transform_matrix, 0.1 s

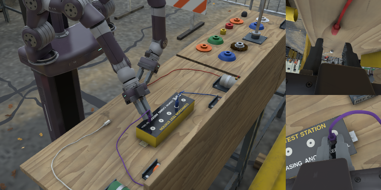R 566 -108 105, 69 -15 -71, -21 -98 0, 13. L 357 119 49, 2 -71 -71, 100 4 -1, 37. Base. Camera 1085 -812 863, -49 63 -60, 79 61 0
right matrix: 0.695 -0.209 0.688 0.566 -0.150 -0.978 -0.146 -0.108 0.703 -0.001 -0.711 0.105; gripper: 0.013
left matrix: -0.037 0.999 0.023 0.357 0.705 0.042 -0.708 0.119 -0.708 -0.010 -0.706 0.049; gripper: 0.037
base: 0.000 0.000 0.000

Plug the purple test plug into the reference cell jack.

right matrix: 0.691 -0.205 0.693 0.586 -0.142 -0.979 -0.149 -0.109 0.709 0.005 -0.705 0.105; gripper: 0.000
left matrix: -0.037 0.999 0.022 0.357 0.706 0.042 -0.707 0.119 -0.708 -0.010 -0.706 0.049
